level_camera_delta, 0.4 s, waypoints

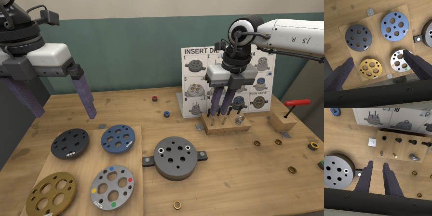R 196 370 380, 0 100 -1, 99 0 10, 26. L -247 273 276, 0 100 0, 100 0 -4, 128. Base. Camera 501, 0 68 73, 100 0 0

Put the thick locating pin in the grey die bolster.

R502532517502500500499 L499500499500500500500
